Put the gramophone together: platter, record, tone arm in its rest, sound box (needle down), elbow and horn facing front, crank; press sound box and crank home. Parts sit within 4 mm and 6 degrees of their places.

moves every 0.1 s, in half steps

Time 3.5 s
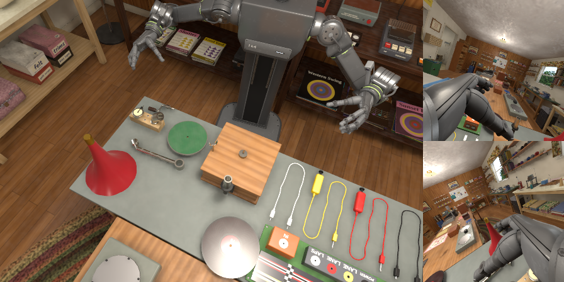C559 R449664429530541414406499466081t513490603i518589604m503590605r489590602l476588586e454691536 L595653368407535486496529596081t513510603i518411604m503411605r489410602l476412586e666704433

R501498502 L501498502
R501496502 L501496502
R501486502e500488500 L501486502e500488500
R501474502e500474500 L501474502e500476500
R501458502e500458500 L503458501e500460500
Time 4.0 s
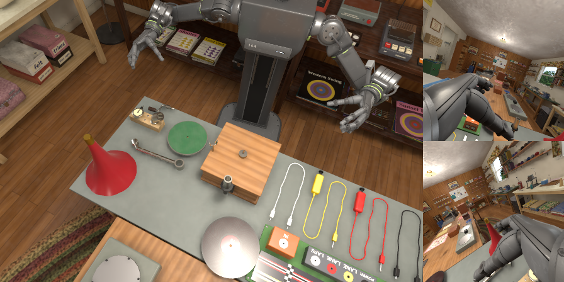C559 R449662429530541414406499466081t513490603i518589604m503590605r489590602l476588586e454690535 L595652368407535486496528596081t513510603i518411604m503411605r489410602l476412586e666702433

R501444504e497446499 L503444503e501448497
R501432504e494438496 L503434503e502438493
R501434502e494438496 L501434502e501438496
R503438501e497440499 L501438502e499440498
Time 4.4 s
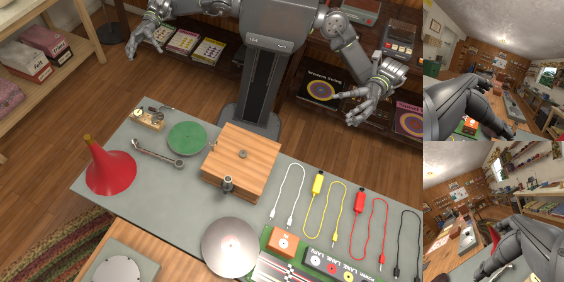C559 R449653429530541414406499466081t513490603i518589604m503590605r489590602l476588586e453681535 L595643368407535486496528596081t513510603i518411604m503411605r489410602l476412586e667694432

R503438501e499440498 L501438502e499440498
R503440501e500442500 L501442502e500442500
R501440502e500442500 L501440504e500442500
R501440502e500442500 L501440502e500442500
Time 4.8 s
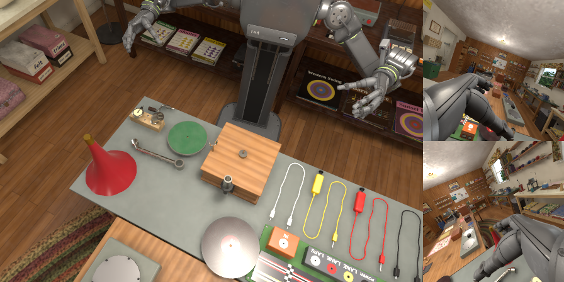C559 R449644429530541414406499466081t513490603i518589604m503590605r489590602l476588586e453672535 L595634368407535486496528596081t513510603i518411604m503411605r489410602l476412586e667684432

R501440502e500440500 L501440502e500440500
R501440502e501440502 L501440502e500442500
R501442504e501442502 L501442502e501442502
R501440504e500442500 L501440504e500442500
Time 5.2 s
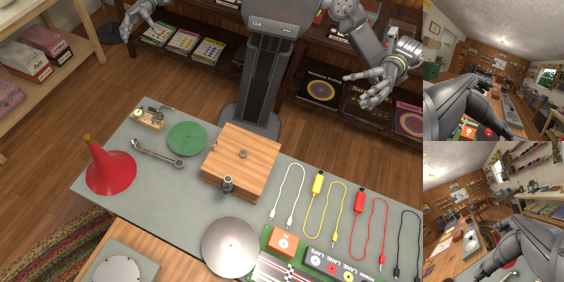C559 R449635429530541414406499466081t513490603i518589604m503590605r489590602l476588586e453663535 L595624368407535486496528596081t513510603i518411604m503411605r489410602l476412586e667675432

R501440504e500442500 L503440503e500442500
R501440502e500440500 L503440503e500442500
R501442502e500440500 L503442501e498442501
R501446502e503444501 L501446502e499444503
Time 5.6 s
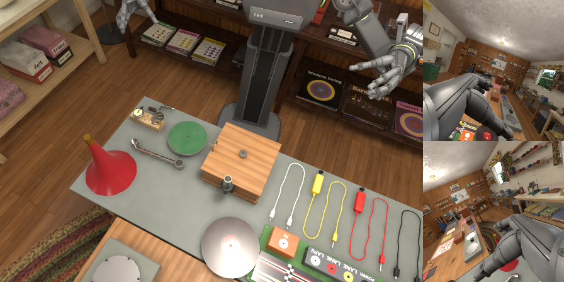C559 R449625429530541414406499466081t513490603i518589604m503590605r489590602l476588586e453654535 L595615368407535486496528596081t513510603i518411604m503411605r489410602l476412586e667666432

R503454501e506448504 L501454502e498450507
R503466501e505462502 L501466502e498464507
hold
R501490504
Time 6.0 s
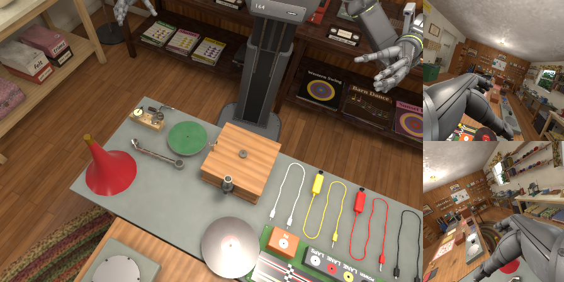C559 R449620429530541414406499466081t513490603i518589604m503590605r489590602l476588586e454647536 L595609368407535486496528596081t513510603i518411604m503411605r489410602l476412586e666660433

hold
R501496502
hold
hold
